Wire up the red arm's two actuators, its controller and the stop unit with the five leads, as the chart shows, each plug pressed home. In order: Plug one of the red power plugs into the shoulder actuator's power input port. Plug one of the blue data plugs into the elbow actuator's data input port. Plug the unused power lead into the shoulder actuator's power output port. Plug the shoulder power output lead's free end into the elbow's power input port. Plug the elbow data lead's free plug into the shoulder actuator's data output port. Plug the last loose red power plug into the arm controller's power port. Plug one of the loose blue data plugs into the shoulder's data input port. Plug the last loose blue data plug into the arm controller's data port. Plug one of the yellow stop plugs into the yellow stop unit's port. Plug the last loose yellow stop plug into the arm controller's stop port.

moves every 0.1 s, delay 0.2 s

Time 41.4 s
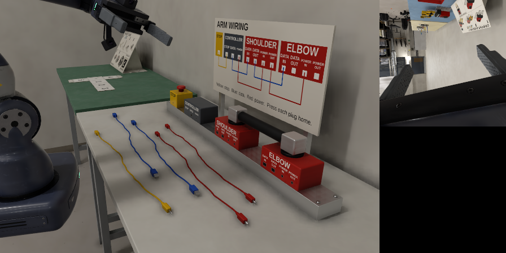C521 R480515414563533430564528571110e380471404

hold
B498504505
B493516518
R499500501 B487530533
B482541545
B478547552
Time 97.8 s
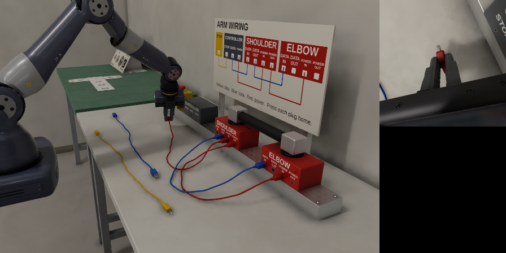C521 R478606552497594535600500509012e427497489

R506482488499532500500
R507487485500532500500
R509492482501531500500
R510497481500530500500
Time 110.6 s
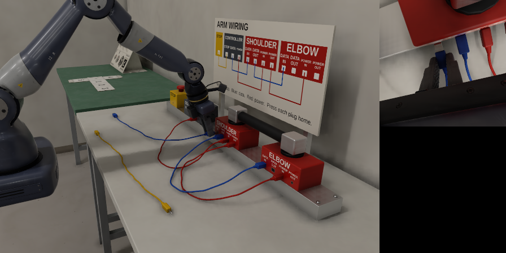C521 R517605502528595513543500410015e438497471

R506499502501499500500
R507499503
R508499503
R509499504
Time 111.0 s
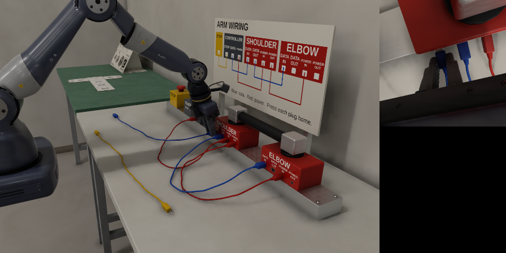C521 R519605503527595514543501410015e439499471

hold
R506499502
hold
hold
R502499500
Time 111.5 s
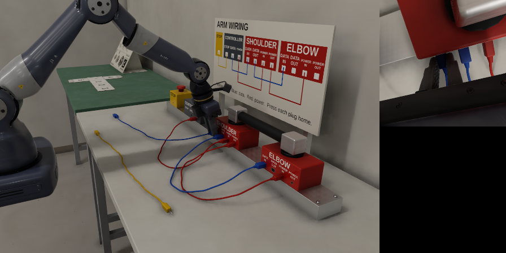C521 R520605503526596513543501410015e440500471

R498499499
hold
hold
R498498499
hold
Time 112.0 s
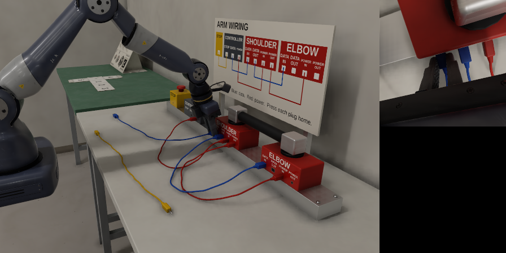C521 R520605503528595514543501410015e439499471

R498498499500500500515
R498498499500500500514
hold
R499500499
R499499499
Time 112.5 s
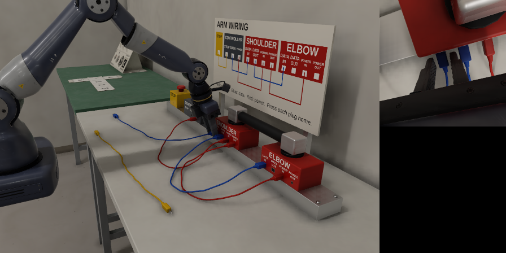C521 R519605503528595514543501410029e439499471

R496492497
R489485497500499500500
R475479505500495500500
R461477516500490500500
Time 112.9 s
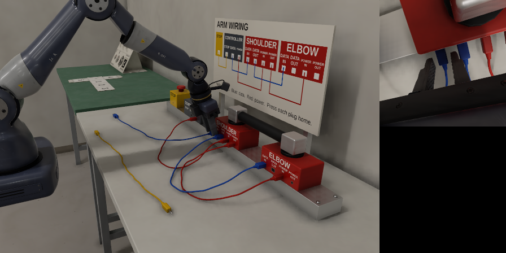C521 R517602503528595514544501410029e437496470

R452483528500483499500
R446492538500478500500
R445497542501475500500
R445499543501473500500
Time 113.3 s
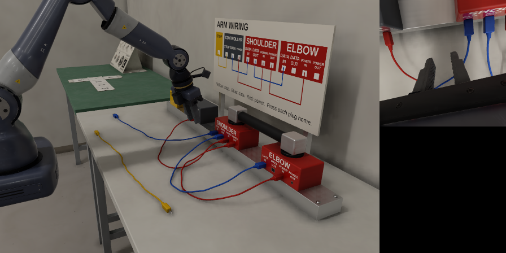C521 R495595517524595521567500426029e424486472

R444501545501471500500
R445502545501469500500
R446502545501468500500
R446503546501468500500
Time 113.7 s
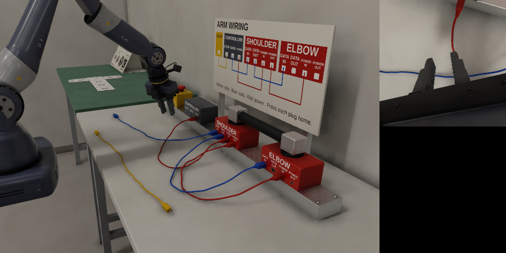C521 R474595534514595529590500457029e415483478

R446504546501469501500
R447504545501469501500
R446505545502470501500
R447506545502472501500
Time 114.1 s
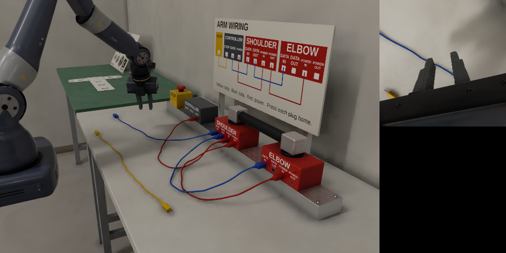C521 R451597554499594533600500503029e410485487

R449509544501474501500
R452513541501477501500
R461517533501483500500
R470519524501488500500
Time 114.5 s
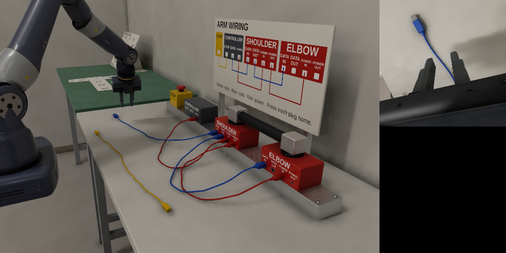C521 R428601573486594531591500541029e405490499

R481515516501492501500
R489510509501496501500
hold
R498501500
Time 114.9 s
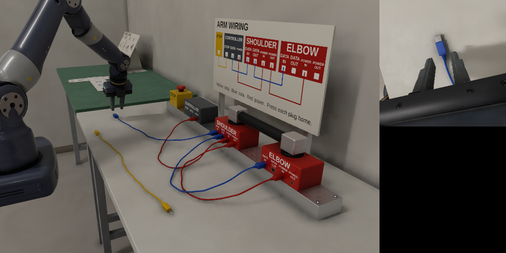C521 R419608581482594530585500552029e403496507

hold
hold
R500505500500499500500
R499512501
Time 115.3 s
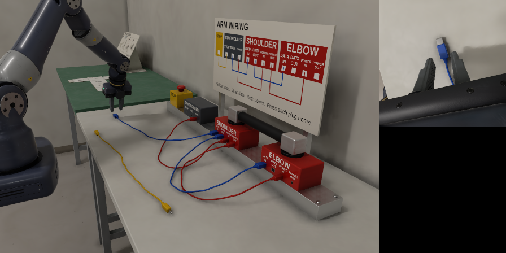C521 R419608582481594530585500552029e403496507

R497516503
R496516505
R497513504
R499508502
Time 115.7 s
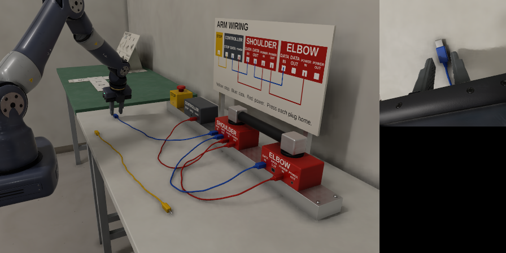C521 R418615583481594530585500553029e404500511

hold
hold
R500499498500499500471
hold
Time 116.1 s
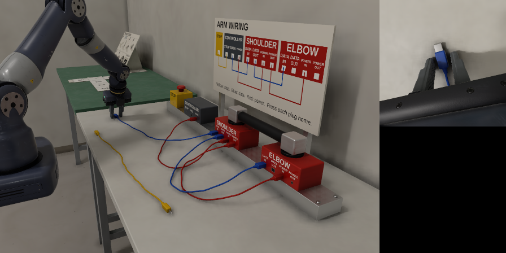C521 R417617584481594530585500553029e404502512

R500499499
hold
hold
hold
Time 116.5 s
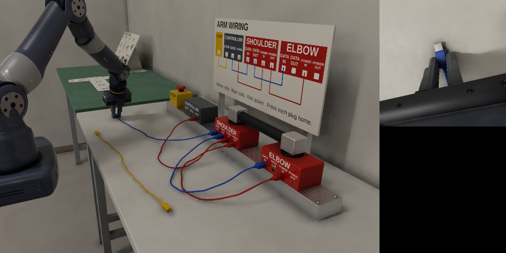C521 R417617584481594529584500554015e404502512

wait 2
R501492498
R504483497500502500500
R509470493500508500500
R515462489500515500500
R527463483500523500500
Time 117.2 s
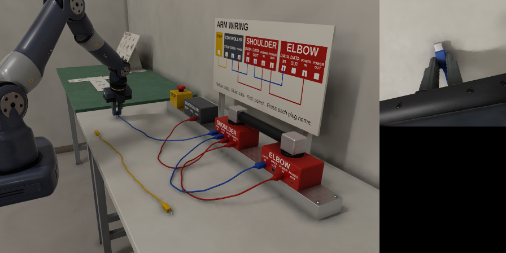C521 R420610583482594530587500549015e404498508

R537471477500529500500
R543481474500532500500
R545488473500534499500
R544494474499534499500
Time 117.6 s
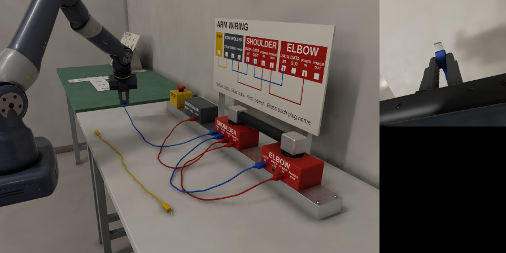C521 R434597574496593535600501510015e404488497

R543497475499534500500
R543499475500534500500
R543499475500533499500
R545500473500533499500
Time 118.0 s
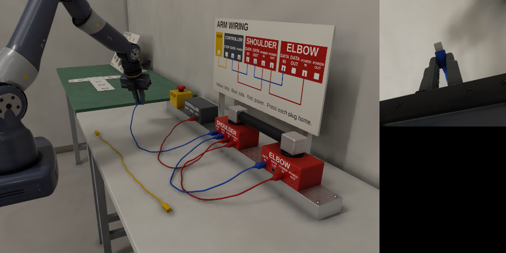C521 R454596563513594532592501460015e408486491

R547502473500534500500
R548504475500532500500
R548508478499528499500
R540513487500520499500
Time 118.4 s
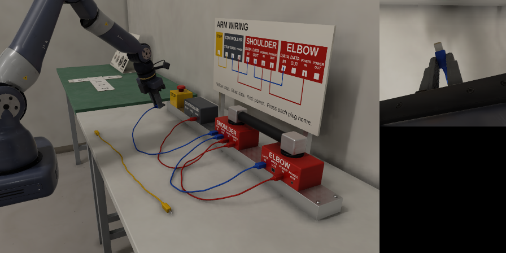C521 R474597552527594522561501421015e414489490

R530517496500512500500
R518514501500506500500
R509510502
R503504501500500499500
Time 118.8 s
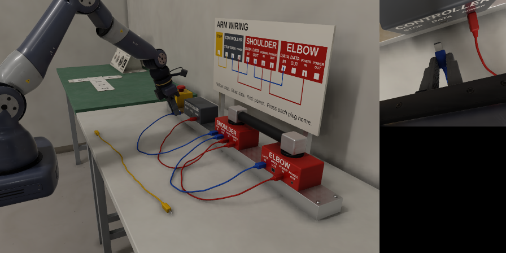C521 R488604549531594515543500410015e422496493

hold
hold
hold
R504499496
R508499493
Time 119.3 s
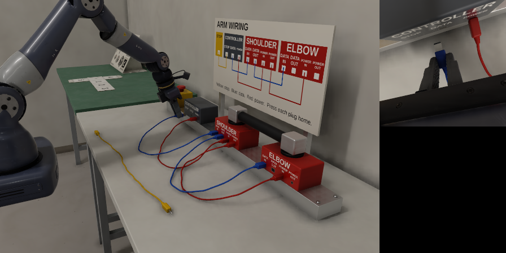C521 R489605550532594515543500410015e423497494

R509499494
R508499496
R506499498
R505499500
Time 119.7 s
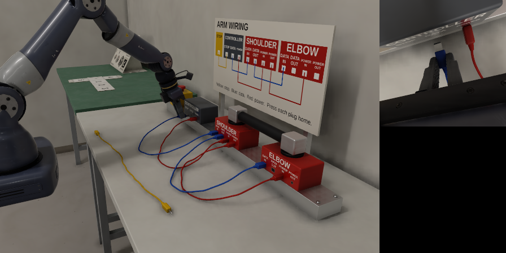C521 R492605548532594515543500410015e425498493

R505499501
R505499501
R505499502
R505499502
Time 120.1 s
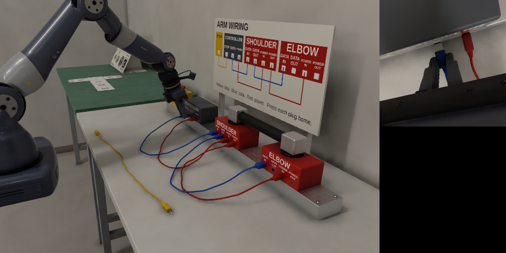C521 R495605548532594515543500410015e426499493

R506498502
R507498503
R508498503
R509499504
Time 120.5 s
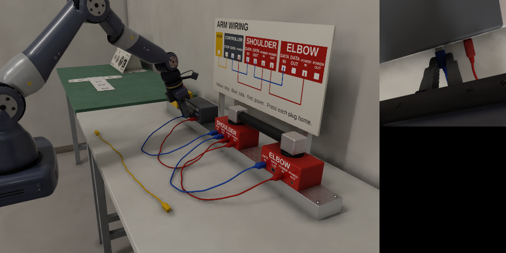C521 R497605549531594514543500410015e427501494

R508499503
hold
hold
R502499500
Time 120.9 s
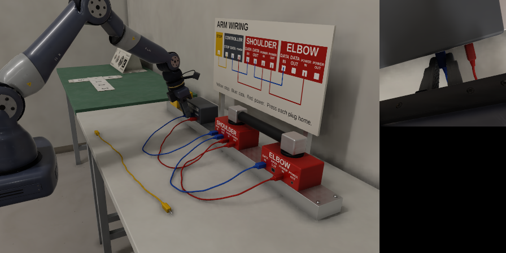C521 R498605550530594514543500410015e428502495

R498499499
R498499498
R498498498
hold
hold
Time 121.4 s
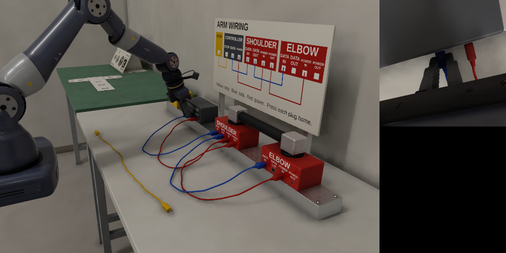C521 R498605550532594515543500410015e427501494

R498498498500500501514
hold
hold
hold
R498496498
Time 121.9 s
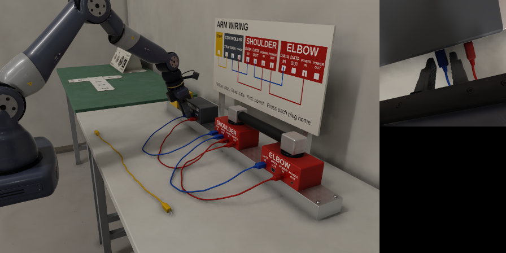C521 R497605550531594515543500410029e427501494

R494490496
R483482493500496499500
R469476490500489500500
R457478487500482500500
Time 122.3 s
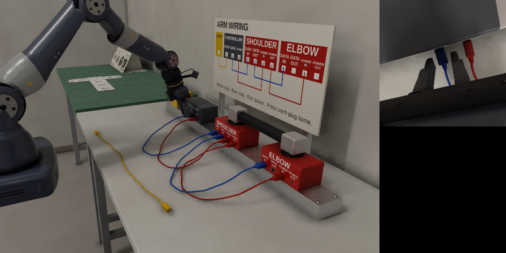C521 R495602549531594515543500410029e424497492

R449487486500475500500
R447496488500472501500
R451500490500471501500
R455501490500471501500
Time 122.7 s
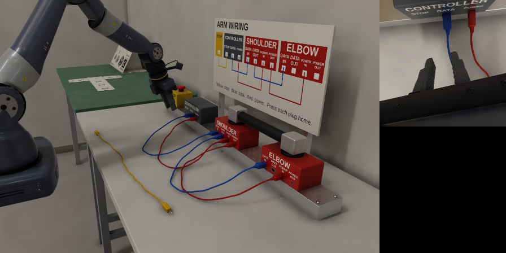C521 R473595543524594525572500431029e413484484

R456502490500471501500
R456503491500471501500
R456504491499471501500
R453504491499468500500
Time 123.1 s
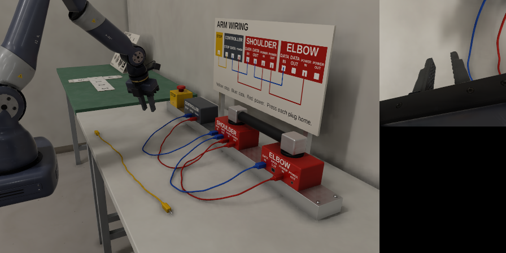C521 R454596539511594533595500468029e406479478

R450505490500467500500
R446509489500466501500
R444513489500466501500
R449517490500470500500
